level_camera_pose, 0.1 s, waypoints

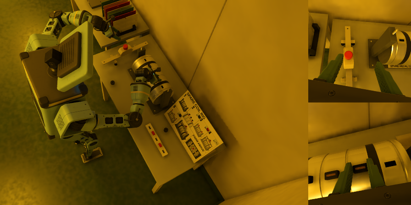R 181 1597 962, 58 75 32, 48 -1 -87, 29. L -119 1497 1242, 61 77 21, 32 0 -95, 65. Base. Camera 1826, 8 90 43, 100 -9 0
R545899491558575532548499413029 L470874561561577521532500405065 B500500500

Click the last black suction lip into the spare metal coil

R545903490557575532549499413000 L470874560
